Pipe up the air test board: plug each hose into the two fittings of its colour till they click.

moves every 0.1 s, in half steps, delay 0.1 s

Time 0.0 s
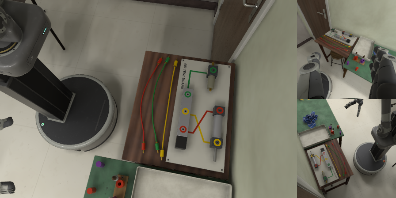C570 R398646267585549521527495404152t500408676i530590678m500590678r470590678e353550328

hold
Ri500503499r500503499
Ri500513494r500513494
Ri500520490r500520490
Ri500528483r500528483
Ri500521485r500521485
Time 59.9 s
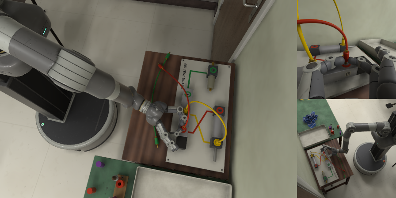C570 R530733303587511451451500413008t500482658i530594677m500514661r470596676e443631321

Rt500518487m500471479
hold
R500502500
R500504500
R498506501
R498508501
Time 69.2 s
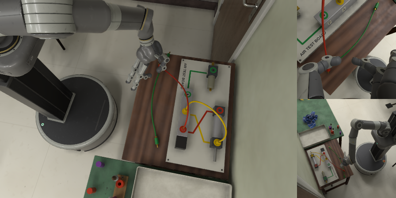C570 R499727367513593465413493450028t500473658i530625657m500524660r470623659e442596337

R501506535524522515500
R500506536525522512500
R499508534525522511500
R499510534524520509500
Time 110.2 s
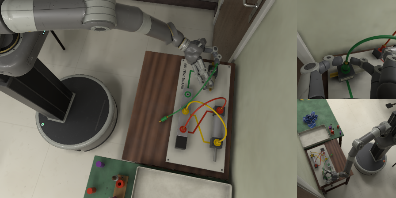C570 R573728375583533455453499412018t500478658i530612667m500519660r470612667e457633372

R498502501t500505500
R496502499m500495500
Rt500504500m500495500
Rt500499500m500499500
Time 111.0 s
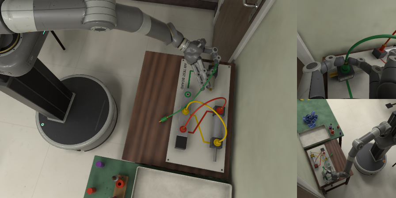C570 R573728375583533455453499412006t500483657i530621660m500512659r470617664e457633372

R500514500t500512494i500492506m500481489r500496503
R497520499t500513493i500493505m500479487r500499501
R496526499t500515492i500497502m500476485
R496532499t500516491m500474483r500501499
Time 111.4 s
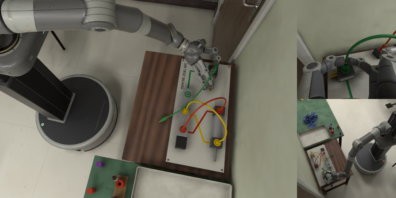C570 R573729375583532455453499412004t500484656i530608671m500512658r470608670e457634373

R496534499t500517491
R493534498r500499500
R493536498m500474483r500497502
Ri500502498r500495503
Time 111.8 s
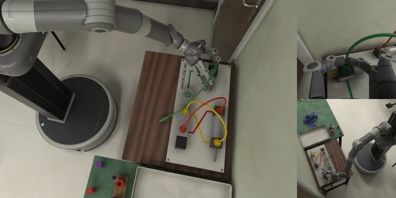C570 R573730375584531455453499412004t500484656i530606672m500511658r470608670e458636373

hold
hold
R494518500r500498501
R496504501
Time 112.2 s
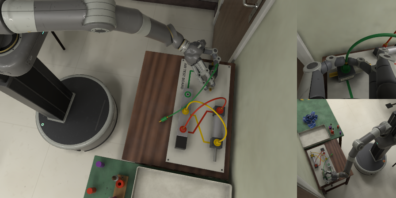C570 R573730375583532455453499412004t500484656i530602674m500511658r470603673e458636373

R498498501t500517490m500473482r500498501
R498496501
R500502500r500498501
R500508500
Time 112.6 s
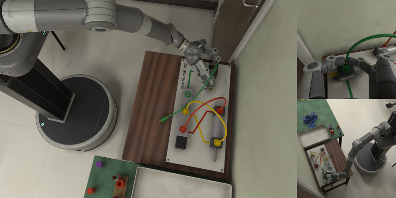C570 R573730375583533455453499412003t500485657i530602674m500511659r470602674e457634373

Rt500514492i500505497m500477485r500497501
Rm500477486
R498508501t500515491i500506496m500475484r500497501
Rt500517490m500472482r500497501
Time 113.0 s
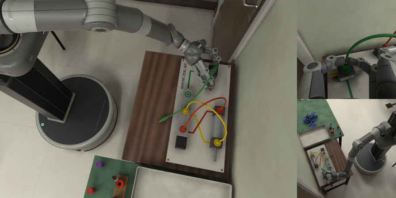C570 R573730375583532455453499412004t500485657i530604673m500511659r470598675e457635373

Ri500505497m500473482r500497501
R498504501t500511494m500481488r500506497
R498500501t500499499i500514490m500498497r500519489
Rt500490501i500518486m500511501r500522486
R494498502t500489502m500513501r500519487
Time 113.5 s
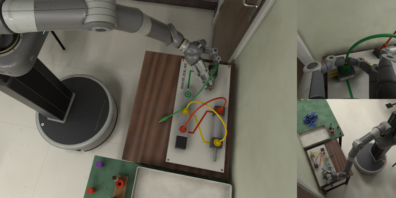C570 R573730375583533455453499412005t500484657i530609670m500512659r470603672e457634373

R484494508t500489501m500513501r500513490
R472490516t500495501m500506501r500508494
R457486523i500504496m500501500
R452484527i500503497
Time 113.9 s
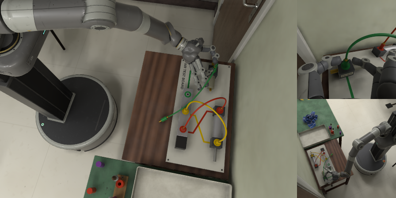C570 R570728377583533455453499412029t500473658i530622660m500525660r470623658e457631373

R470486517t500501500i500503497
Ri500504496
hold
hold
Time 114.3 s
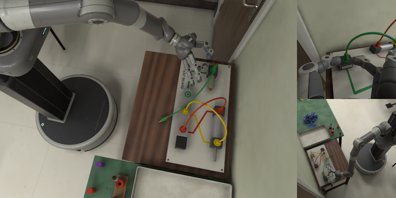C570 R563726380583533455453499412028t500473658i530622660m500525660r470625657e457626374

R480500511
R461500522
R445500529
R434498531499500503500e498480505
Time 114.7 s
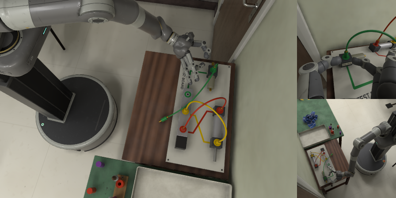C570 R559726383583533455453499412028t500474658i530622659m500525660r470625657e457624374

R424496518501494510500
R418496496504486518500
R430492473504482524500
R442494461503480528500
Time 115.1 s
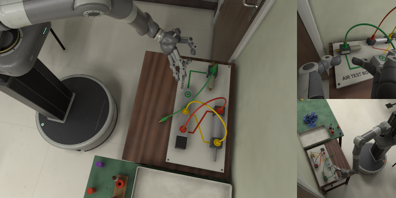C570 R543726387583539460458497409028t500474658i530622659m500525660r470625657e455615372

R451494455502480531500
R454496452503478533500
R458496451503478533500
R462498450500478532500
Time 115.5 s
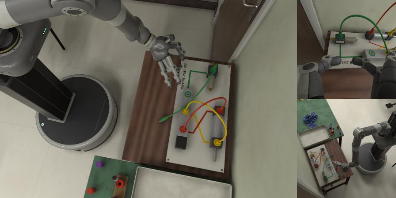C570 R531725378577557474474491404027t500474658i530622659m500525660r470625657e449598358

R466500450498478530500
R466502450498478530500
R468502450498480532500
R468504450496480533500
